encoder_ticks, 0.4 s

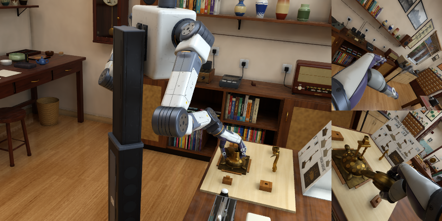R joints -40 32 -21 127 -36 -54 69, 284 -245 131, 16 -5 -99, 95 -25 17, 45, tips 16 19 124, 21 80 125, 4 79 125, -13 77 121, -28 88 110. L joints -29 12 86 131 102 -67 43, 265 491 533, 79 -59 -14, -60 -80 -4, 96, tips 15 12 123, 21 -106 124, 4 -106 125, -13 -107 122, -28 -104 102. Torso joints 885. Base. Camera -566 -1277 782, 42 84 -34, 90 -43 6
1590,2408,1807,3495,1638,1435,2833,45,16,19,124,21,80,125,4,79,125,-13,77,121,-28,88,110,1715,2188,3023,3535,3212,1280,2538,96,15,12,123,21,-106,124,4,-106,125,-13,-107,122,-28,-104,102,885,0,0,2048

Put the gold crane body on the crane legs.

1624,2569,1780,3535,1761,1517,2762,30,16,49,115,21,62,122,4,70,123,-12,74,121,-28,89,110,1714,2189,3024,3534,3213,1280,2538,96,15,12,123,21,-106,124,4,-106,125,-13,-107,122,-28,-104,102,885,0,0,2048
